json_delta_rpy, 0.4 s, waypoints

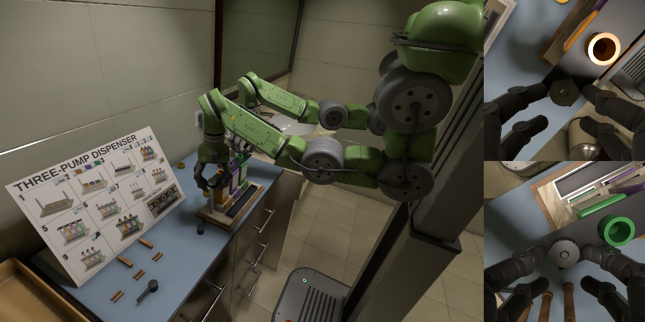R 527 -1 177, 1 0 -100, 41 91 1, 33, tips 19 -25 147, 18 24 147, -18 24 147, -18 -25 147. L 497 257 179, 0 1 -100, -78 -62 0, 33, tips 18 25 147, 18 -24 146, -18 -24 146, -18 24 146. Base. Camera 150 773 650, 37 -77 -52, -87 -48 8

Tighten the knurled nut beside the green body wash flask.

{"right": {"position": {"x": 0.3, "y": 0.3, "z": 0.0}, "grip": 0.15, "thumb": {"thumb_x": 0.0, "thumb_y": 8.3, "thumb_z": 0.0}, "index": {"index_x": 0.0, "index_y": -6.4, "index_z": 0.0}, "middle": {"middle_x": 0.0, "middle_y": -9.7, "middle_z": 0.0}, "ring": {"ring_x": 0.0, "ring_y": 9.7, "ring_z": 0.0}}, "left": {"position": {"x": 0.2, "y": 0.1, "z": -0.2}, "grip": 0.15, "thumb": {"thumb_x": 0.0, "thumb_y": -8.4, "thumb_z": 0.0}, "index": {"index_x": 0.0, "index_y": 6.6, "index_z": 0.0}, "middle": {"middle_x": 0.0, "middle_y": 7.6, "middle_z": 0.0}, "ring": {"ring_x": 0.0, "ring_y": -6.2, "ring_z": 0.0}}, "base": {"forward": 0.0, "left": 0.1, "turn_left": 0.0}}
